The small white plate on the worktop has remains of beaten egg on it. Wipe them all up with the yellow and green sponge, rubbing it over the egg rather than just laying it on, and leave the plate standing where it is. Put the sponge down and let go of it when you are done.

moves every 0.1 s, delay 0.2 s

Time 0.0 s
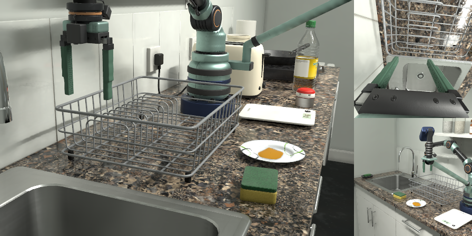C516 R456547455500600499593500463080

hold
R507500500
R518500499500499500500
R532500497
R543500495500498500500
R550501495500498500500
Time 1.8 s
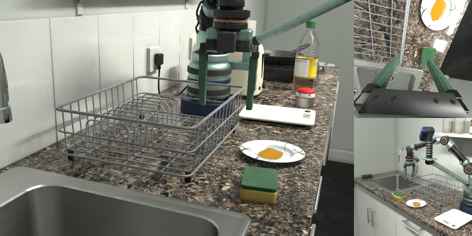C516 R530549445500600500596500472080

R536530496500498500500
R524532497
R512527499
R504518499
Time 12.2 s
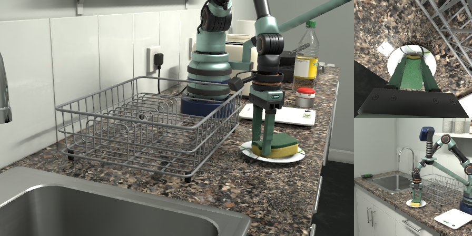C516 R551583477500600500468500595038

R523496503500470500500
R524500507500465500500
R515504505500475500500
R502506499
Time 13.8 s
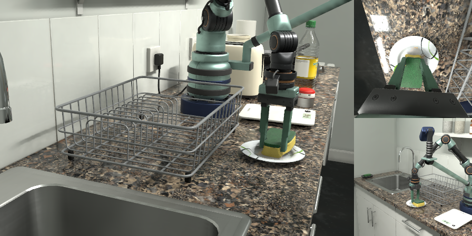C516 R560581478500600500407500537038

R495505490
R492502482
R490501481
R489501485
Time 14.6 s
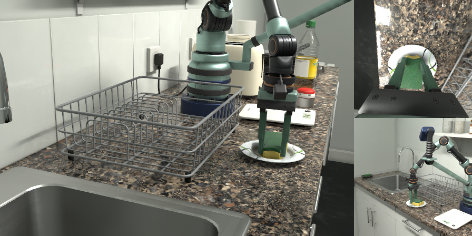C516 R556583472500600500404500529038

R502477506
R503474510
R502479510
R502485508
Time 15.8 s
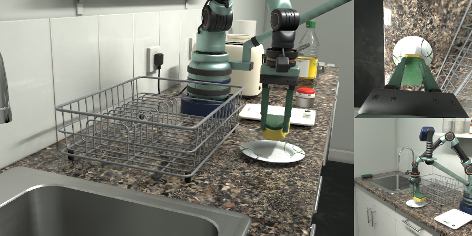C516 R557570476500600500404500529038

R497499492500518500500
R496499488500527500500
R495500485500534500500
R494500484500538500500
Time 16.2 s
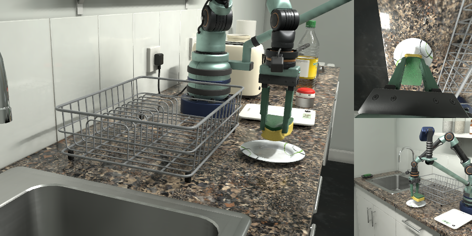C516 R557569474500600500411500545038

R494500483499539500500
R494500483499539500500
R494500483500540500500
R495500483500539500500
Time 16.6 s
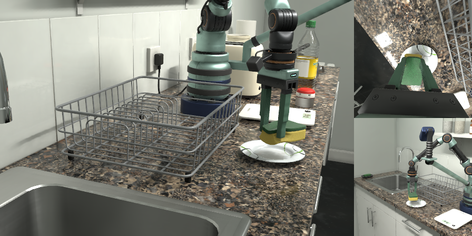C516 R554569467500600499447501585038

R495500483500539500500
R494500483500540500500
R494499483499540500500
R494500483499539500500
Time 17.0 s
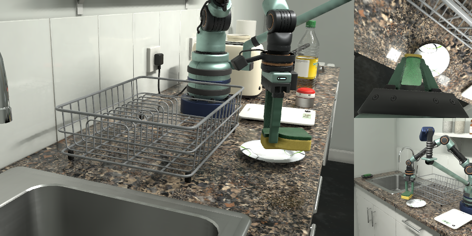C516 R551569460500600500502500600038

R494500482500540500500
R494500483500540500500
R495500483500539500500
R495500483500539500500
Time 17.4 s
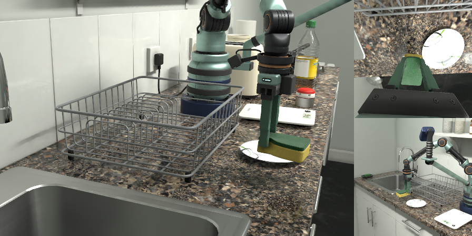C516 R548569452500600500563500578038

R494501483500539500500
R494502483499539500500
R495505484499539500500
R495510485500539500500
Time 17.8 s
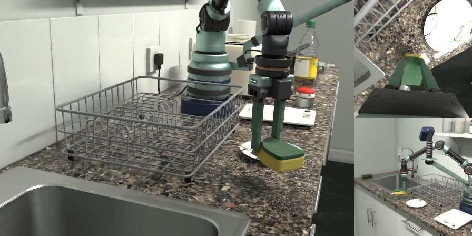C516 R546570445500600500595500532038

R495516487500537500500
R497521492499527500500
R499524497499516500500
R500522500500507500500
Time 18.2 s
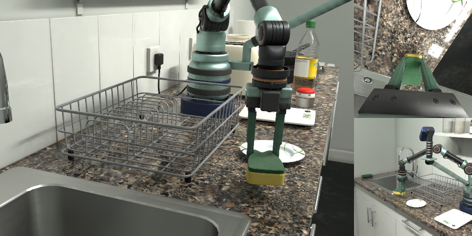C516 R544575440500600500599500486038

R500517500500503500500
R500508500
R500503500
hold
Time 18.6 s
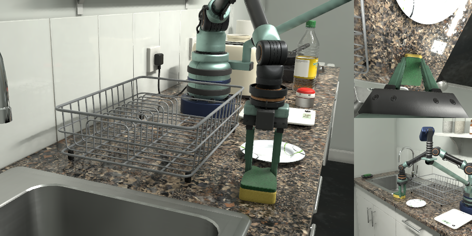C516 R544583440500600499597500476038

hold
R500501500500500500540
R500500500500500500540
R500500500500500500540
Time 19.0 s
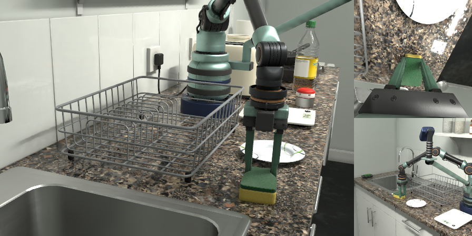C516 R544583440500600499597500476038

R500500500500500500527
hold
hold
R500493500
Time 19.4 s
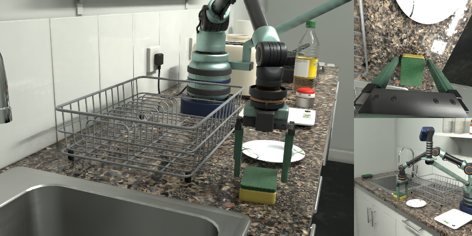C516 R543583440500600499597500476080

R500481500
R501468500
R501458500
R500457500
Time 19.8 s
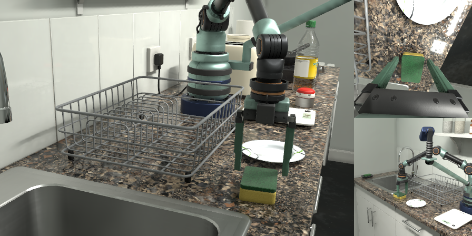C516 R544576440500600499597500476080

R500464500
R500477501
hold
R500498500
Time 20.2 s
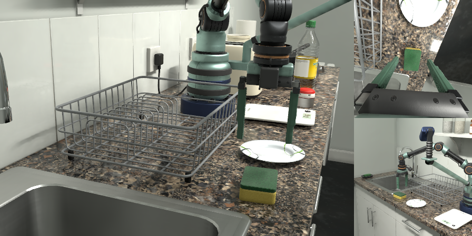C516 R544562440500600499597500476080

hold
hold
hold
hold
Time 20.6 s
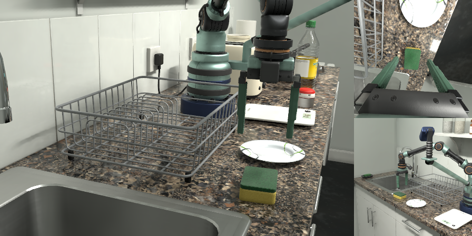C516 R544560440500600499597500476080

hold
hold
hold
hold
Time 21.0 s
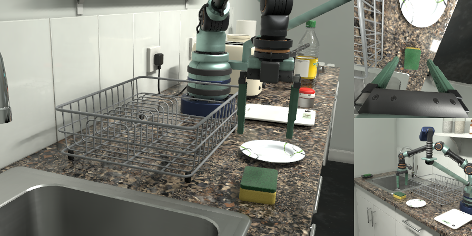C516 R544560440500600499597500476080

hold
hold
hold
hold
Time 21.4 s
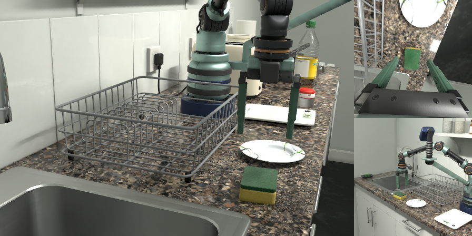C516 R544560440500600499597500476080

hold
hold
hold
hold
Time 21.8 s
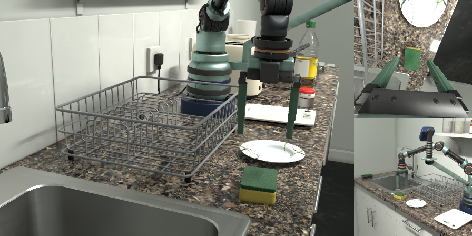C516 R544560440500600499597500476080

done
